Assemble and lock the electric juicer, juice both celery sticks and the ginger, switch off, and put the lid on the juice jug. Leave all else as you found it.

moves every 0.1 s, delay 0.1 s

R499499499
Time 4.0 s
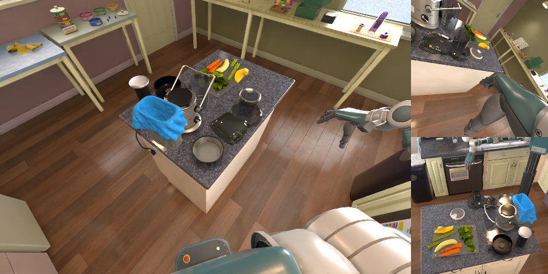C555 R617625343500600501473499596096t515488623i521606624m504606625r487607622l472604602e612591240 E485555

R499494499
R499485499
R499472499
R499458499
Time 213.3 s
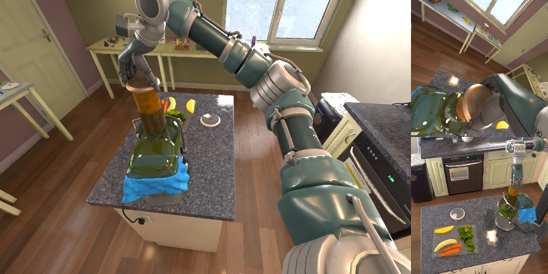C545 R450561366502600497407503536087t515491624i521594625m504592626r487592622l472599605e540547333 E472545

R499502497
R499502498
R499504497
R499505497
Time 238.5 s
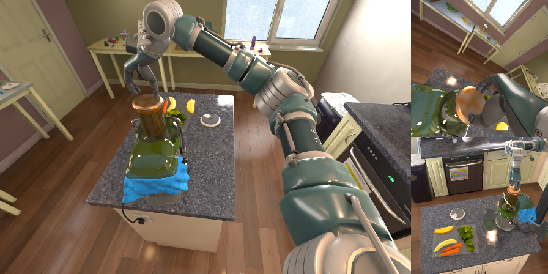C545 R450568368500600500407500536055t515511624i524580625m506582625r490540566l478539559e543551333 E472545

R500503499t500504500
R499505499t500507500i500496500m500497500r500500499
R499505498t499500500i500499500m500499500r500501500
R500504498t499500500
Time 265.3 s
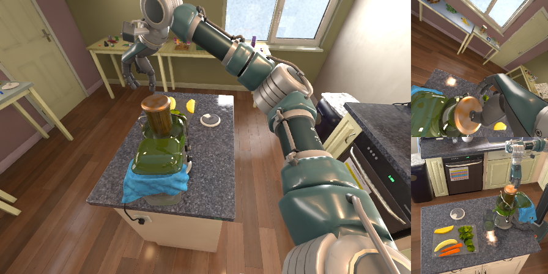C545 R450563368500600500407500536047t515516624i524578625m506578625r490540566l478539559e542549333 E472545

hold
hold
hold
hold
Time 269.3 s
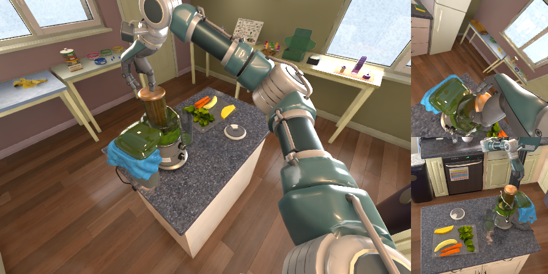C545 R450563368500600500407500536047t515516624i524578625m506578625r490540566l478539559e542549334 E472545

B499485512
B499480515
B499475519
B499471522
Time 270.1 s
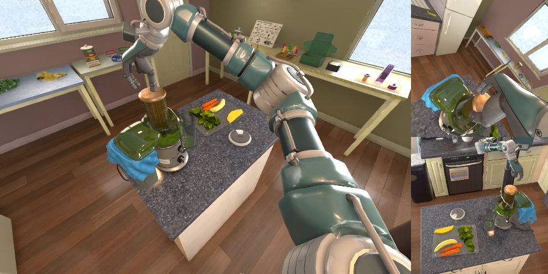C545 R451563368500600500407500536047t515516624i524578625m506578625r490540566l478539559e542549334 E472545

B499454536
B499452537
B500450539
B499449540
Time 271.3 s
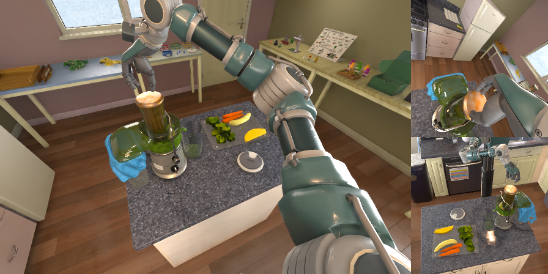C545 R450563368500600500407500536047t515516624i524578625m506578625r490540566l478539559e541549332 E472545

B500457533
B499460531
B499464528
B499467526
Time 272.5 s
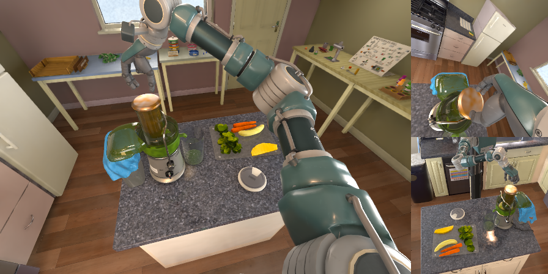C545 R450563368500600500407500536047t515516624i524578625m506578625r490540566l478539559e541549333 E472545

hold
hold
hold
hold
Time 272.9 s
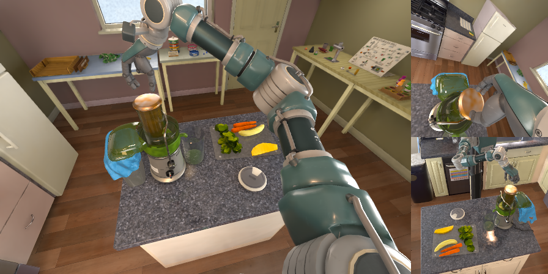C545 R451563368500600500407500536047t515516624i524578625m506578625r490540566l478539559e542549333 E472545

hold
hold
hold
hold
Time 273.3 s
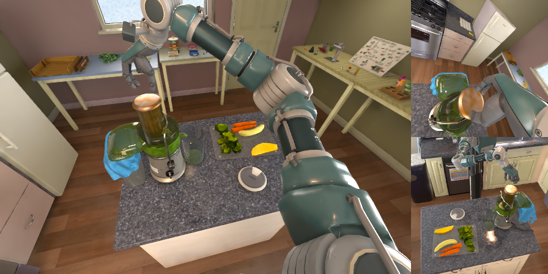C545 R450563368500600500407500536047t515516624i524578625m506578625r490540566l478539559e542549333 E472545

hold
hold
hold
hold
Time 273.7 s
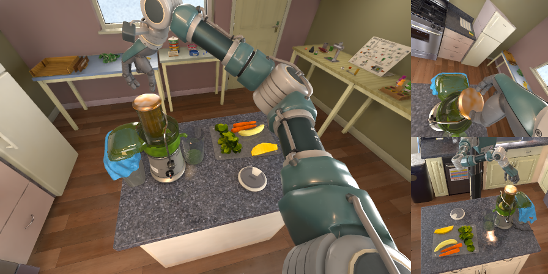C545 R450563368500600500407500536047t515516624i524578625m506578625r490540566l478539559e542549333 E472545

hold
hold
hold
hold
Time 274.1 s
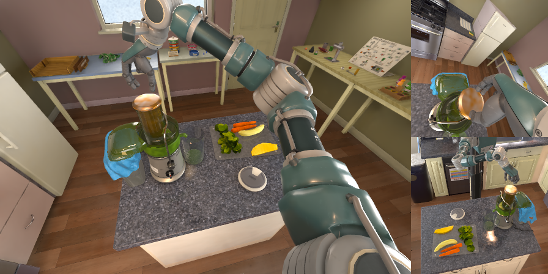C545 R450563368500600500407500536047t515516624i524578625m506578625r490540566l478539559e542549333 E472545

hold
hold
hold
hold
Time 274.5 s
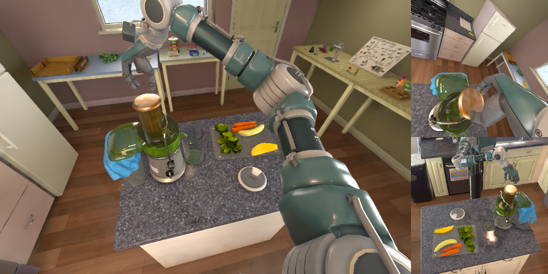C545 R450563368500600500407500536047t515516624i524578625m506578625r490540566l478539559e542549333 E472545

hold
hold
hold
hold
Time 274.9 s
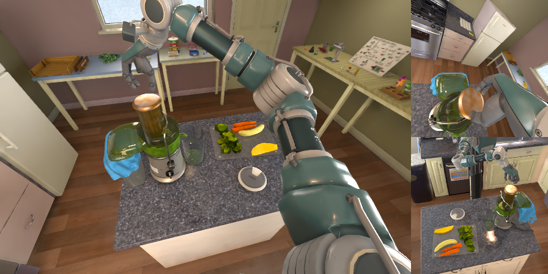C545 R450563368500600500407500536047t515516624i524578625m506578625r490540566l478539559e542549333 E472545

hold
hold
hold
hold
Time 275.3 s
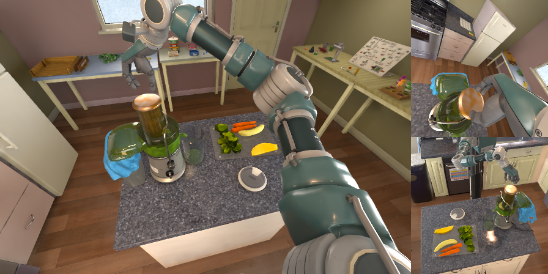C545 R450563368500600500407500536047t515516624i524578625m506578625r490540566l478539559e542549333 E472545

hold
hold
hold
hold
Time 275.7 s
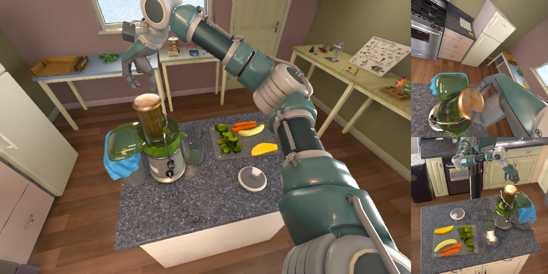C545 R450563368500600500407500536047t515516624i524578625m506578625r490540566l478539559e542549333 E472545

hold
hold
hold
hold
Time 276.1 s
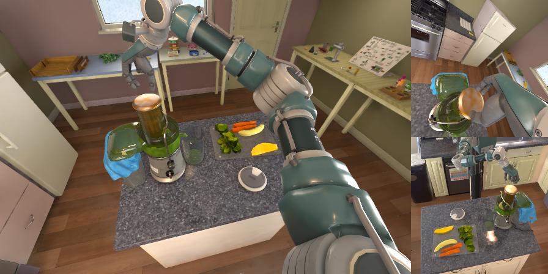C545 R450563368500600500407500536047t515516624i524578625m506578625r490540566l478539559e542549333 E472545

hold
hold
hold
hold
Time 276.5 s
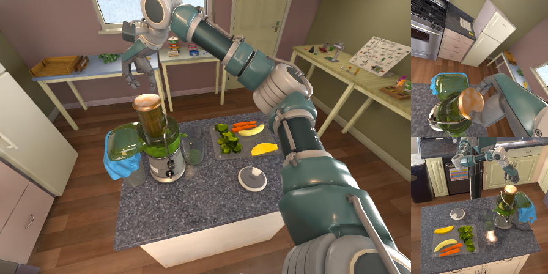C545 R450563368500600500407500536047t515516624i524578625m506578625r490540566l478539559e542549333 E472545

hold
hold
hold
hold
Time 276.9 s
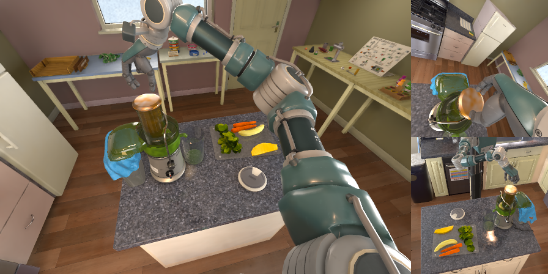C545 R450563368500600500407500536047t515516624i524578625m506578625r490540566l478539559e542549333 E472545

hold
hold
hold
hold
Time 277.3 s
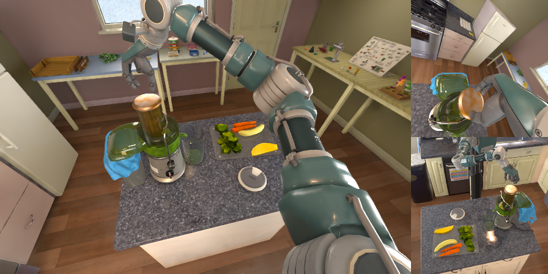C545 R450563368500600500407500536047t515516624i524578625m506578625r490540566l478539559e542549333 E472545

hold
hold
hold
hold
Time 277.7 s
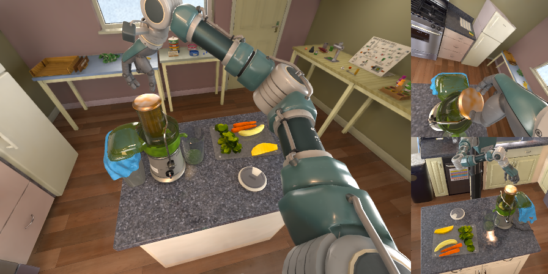C545 R450563368500600500407500536047t515516624i524578625m506578625r490540566l478539559e542549333 E472545

hold
hold
hold
hold
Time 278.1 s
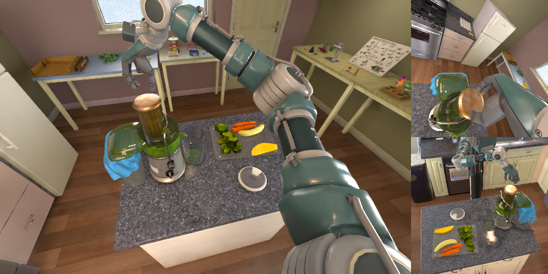C545 R450563368500600500407500536047t515516624i524578625m506578625r490540566l478539559e542549333 E472545

hold
hold
hold
hold
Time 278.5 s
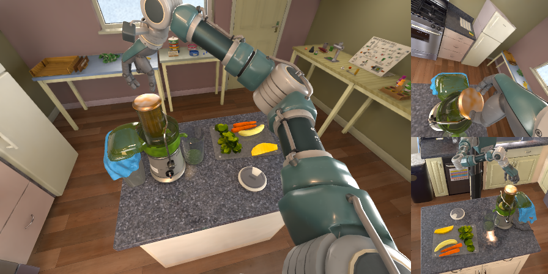C545 R450563368500600500407500536047t515516624i524578625m506578625r490540566l478539559e542549333 E472545

hold
hold
hold
hold
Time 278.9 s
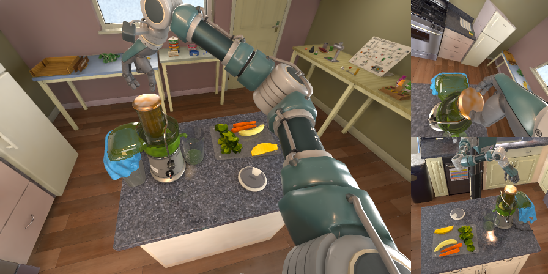C545 R450563368500600500407500536047t515516624i524578625m506578625r490540566l478539559e542549333 E472545

hold
hold
hold
hold
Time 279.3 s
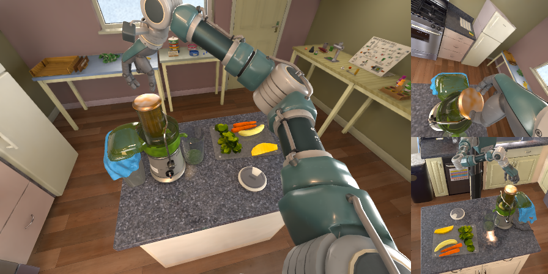C545 R450563368500600500407500536047t515516624i524578625m506578625r490540566l478539559e542549333 E472545

hold
hold
hold
hold
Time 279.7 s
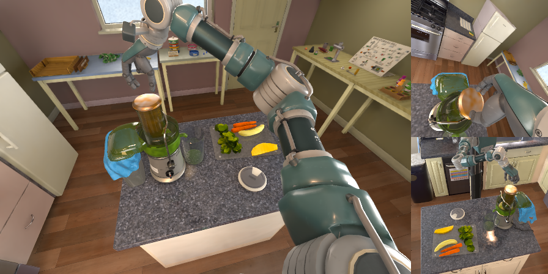C545 R450563368500600500407500536047t515516624i524578625m506578625r490540566l478539559e542549333 E472545

hold
hold
hold
hold
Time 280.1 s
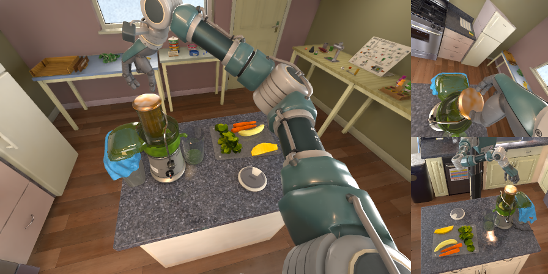C545 R450563368500600500407500536047t515516624i524578625m506578625r490540566l478539559e542549333 E472545

hold
hold
hold
hold
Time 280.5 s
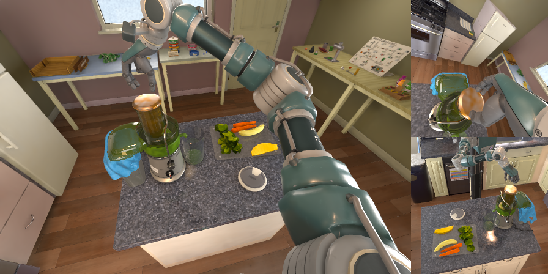C545 R450563368500600500407500536047t515516624i524578625m506578625r490540566l478539559e542549333 E472545

hold
hold
hold
hold
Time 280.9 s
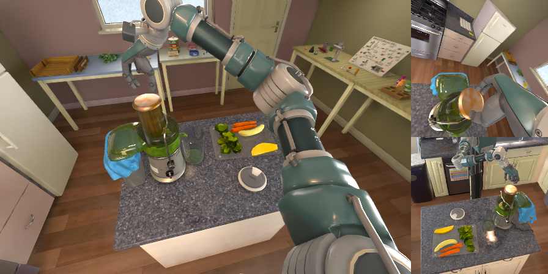C545 R450563368500600500407500536047t515516624i524578625m506578625r490540566l478539559e542549333 E472545

hold
hold
hold
hold
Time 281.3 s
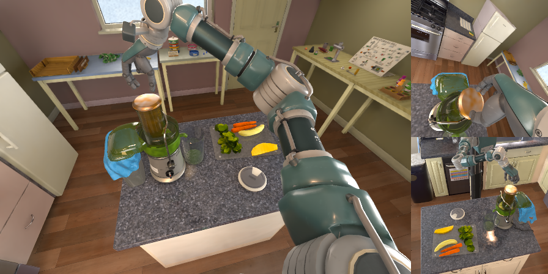C545 R450563368500600500407500536047t515516624i524578625m506578625r490540566l478539559e542549333 E472545

hold
hold
hold
R505500488506496498500
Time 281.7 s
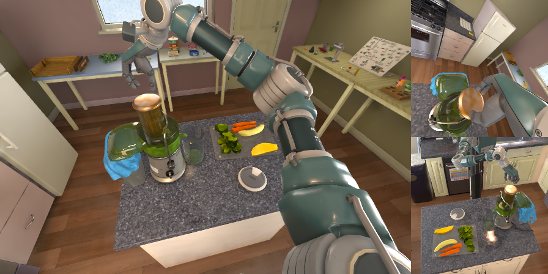C545 R450563368500600500407500536047t515516624i524578625m506578625r490540566l478539559e542549333 E472545

R510500477512493496500
R512500471516491496500
R511501471516490496500
R510505474516490496500
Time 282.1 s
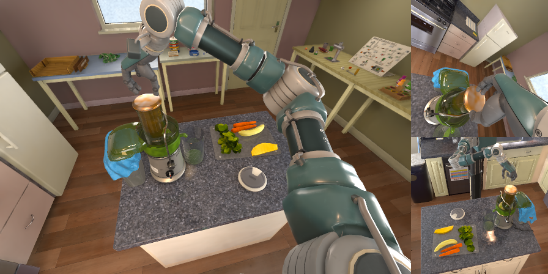C545 R455563360504598518404499527047t515516624i524578625m506578625r490540566l478539559e548549333 E472545

R509509476516490497500
R509513477516489498500
R509518479516490498500
R508527481517490499500
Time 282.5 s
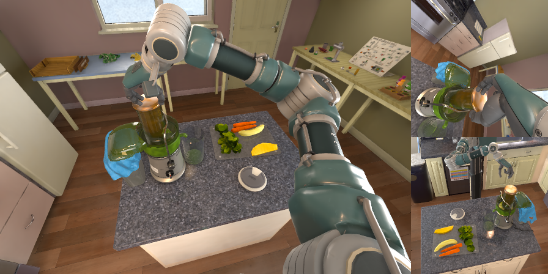C545 R459568351503590544400498510047t515516624i524578625m506578625r490540566l478539559e558552331 E472545

R506537482517490499500
R506545483516490500500e525521490
R505549485516490501500e526523488
R505550487516490502500
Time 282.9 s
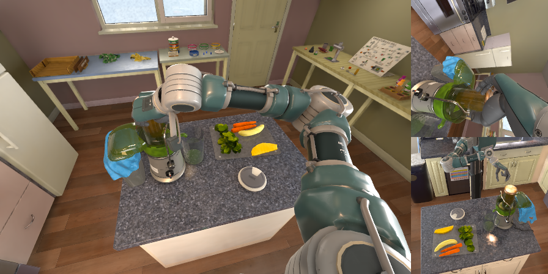C545 R462586346495576565400497495047t515516624i524578625m506578625r490540566l478539559e568562327 E472545

R503551489516490502500
R502552491515490503500
R501553493514491503500
R501555495512493503500
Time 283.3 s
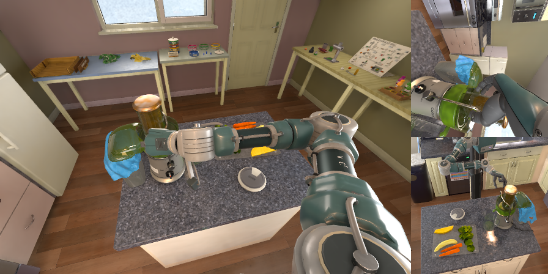C545 R463605343484562577402497482047t515516624i524578625m506578625r490540566l478539559e574572323 E472545

R500556496510495503500
R499556497509495503500e505531486
R499556498509494503500
R499556499509495502500
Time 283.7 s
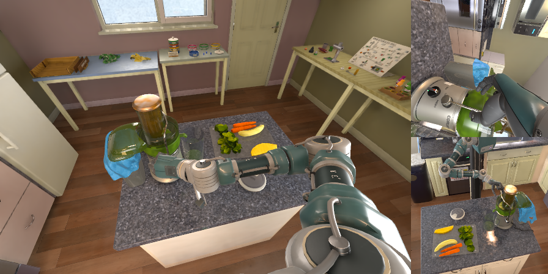C545 R462628342475550583404496473047t515516624i524578625m506578625r490540566l478539559e577585316 E472545

R500556499508496502500
R499555499507496503500
R499554499506496502500e495535477
R499545498504498501500
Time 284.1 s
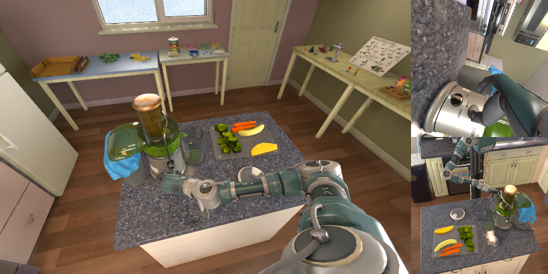C545 R462655343467539586406496466047t515516624i524578625m506578625r490540566l478539559e576604305 E472545

R498532499502499501500
R499517499
R500505499501499500500
hold
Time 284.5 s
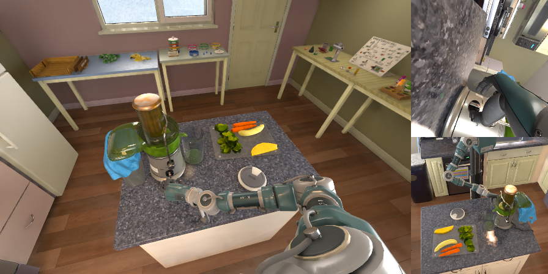C545 R462664343466538586406496465047t515516624i524578625m506578625r490540566l478539559e575610301 E472545

hold
hold
hold
hold
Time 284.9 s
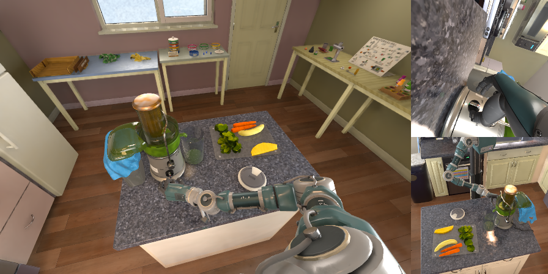C545 R462664343466537586407496465047t515516624i524578625m506578625r490540566l478539559e575610301 E472545

R499499499
R499498500
hold
R499499499
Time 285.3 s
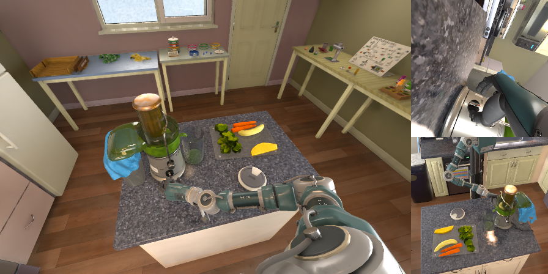C545 R462664343466537586407496465047t515516624i524578625m506578625r490540566l478539559e574610301 E472545

hold
hold
hold
hold
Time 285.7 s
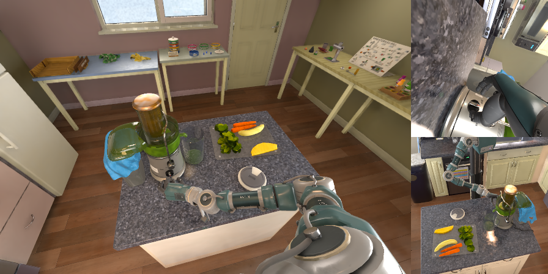C545 R462664343466537586407496465047t515516624i524578625m506578625r490540566l478539559e574610301 E472545

hold
hold
hold
hold
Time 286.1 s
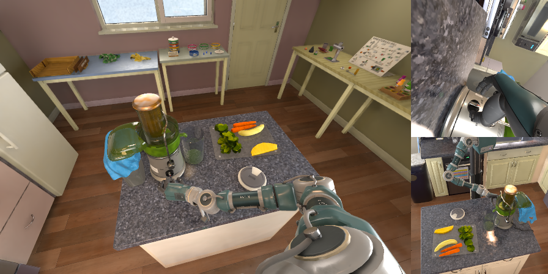C545 R462664343466537586407496465047t515516624i524578625m506578625r490540566l478539559e574610301 E472545

hold
hold
hold
hold
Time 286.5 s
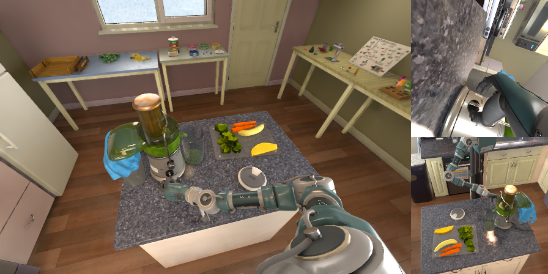C545 R462664343466537586407496465047t515516624i524578625m506578625r490540566l478539559e574610301 E472545

hold
hold
hold
hold
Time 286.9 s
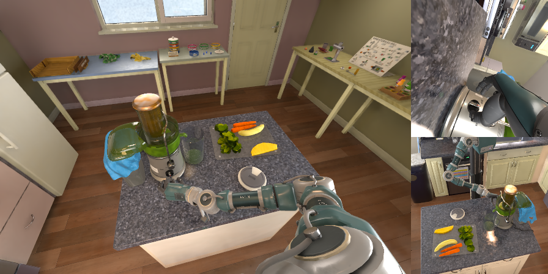C545 R462664343466537586407496465047t515516624i524578625m506578625r490540566l478539559e574610301 E472545

hold
hold
hold
hold
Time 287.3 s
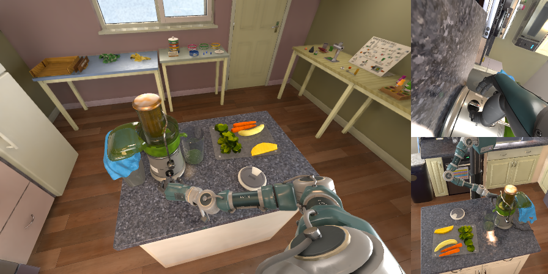C545 R462664343466537586407496465047t515516624i524578625m506578625r490540566l478539559e574610301 E472545

hold
hold
hold
hold
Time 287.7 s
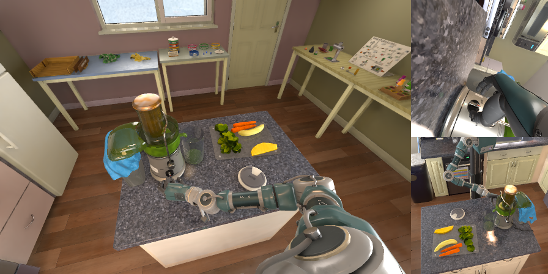C545 R462664343466537586407496465047t515516624i524578625m506578625r490540566l478539559e574610301 E472545

hold
hold
hold
hold
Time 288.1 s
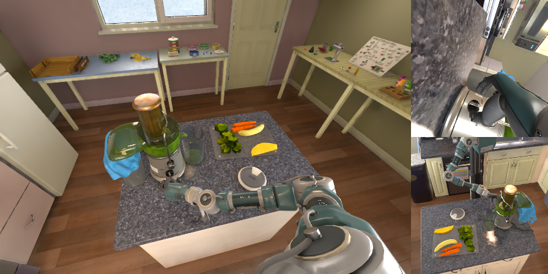C545 R462664343466537586407496465047t515516624i524578625m506578625r490540566l478539559e574610301 E472545

hold
hold
hold
hold
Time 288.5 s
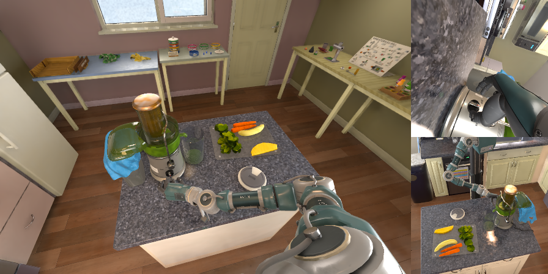C545 R462664343466537586407496465047t515516624i524578625m506578625r490540566l478539559e574610301 E472545

hold
hold
hold
hold
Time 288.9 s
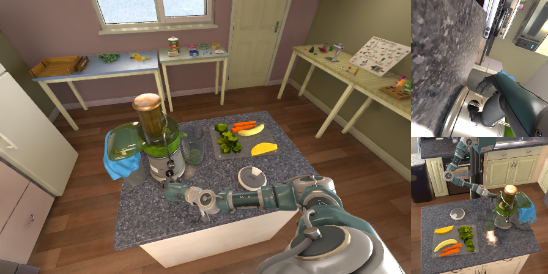C545 R462664343466537586407496465047t515516624i524578625m506578625r490540566l478539559e574610301 E472545

hold
hold
hold
hold
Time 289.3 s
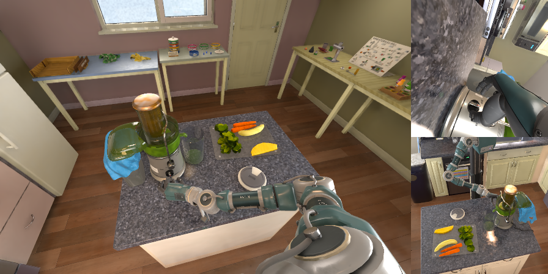C545 R462664343466537586407496465047t515516624i524578625m506578625r490540566l478539559e574610301 E472545

hold
hold
hold
hold
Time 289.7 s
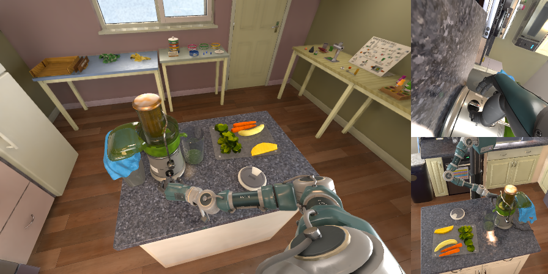C545 R462664343466537586407496465047t515516624i524578625m506578625r490540566l478539559e574610301 E472545

hold
hold
hold
hold
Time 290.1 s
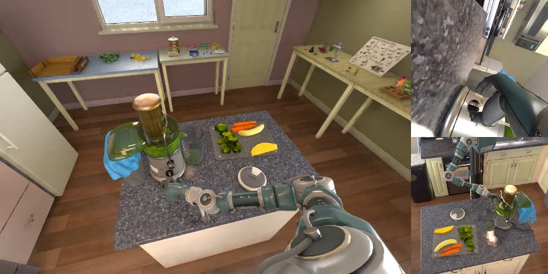C545 R462664343466537586407496465047t515516624i524578625m506578625r490540566l478539559e574610301 E472545

hold
hold
hold
hold
